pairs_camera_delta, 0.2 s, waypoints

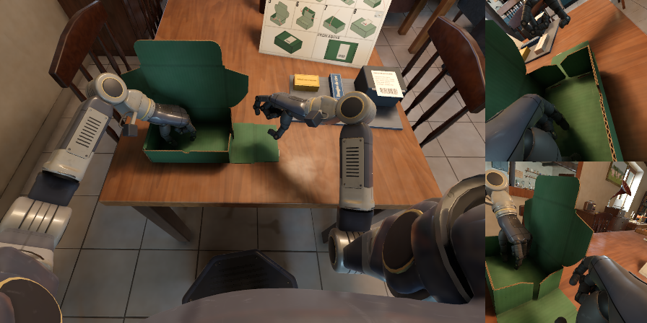R 53 -102 616, -54 46 71, -54 -83 12, 31, tips 16 15 107, 16 79 108, 6 43 75, -10 41 66, -22 39 60. L -180 -64 679, 5 56 83, -94 30 -14, 23, tips 15 -21 124, 15 -73 126, 6 -44 74, -10 -40 66, -21 -39 59. Base. Head -9 60. Camera 1338, 0 -49 -87

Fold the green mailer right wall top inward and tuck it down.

R: position x=+9 y=+3 z=+7 rotation rx=+4.5 ry=+4.8 rz=-6.7 grip=+1 thumb thumb_x=+0 thumb_y=+0 thumb_z=+0 index index_x=+0 index_y=+0 index_z=+0 middle middle_x=+0 middle_y=+0 middle_z=+0 ring ring_x=+0 ring_y=+0 ring_z=+0 little little_x=+0 little_y=+0 little_z=-1 | L: position x=+0 y=+7 z=+10 rotation rx=+0.2 ry=+0.0 rz=+0.0 thumb thumb_x=-1 thumb_y=+0 thumb_z=+0 index index_x=+0 index_y=+1 index_z=+0 middle middle_x=+0 middle_y=+0 middle_z=+0 ring ring_x=+0 ring_y=+1 ring_z=+0 little little_x=+0 little_y=+0 little_z=+0 | base forward=+0 left=+0 turn_left=+0.0
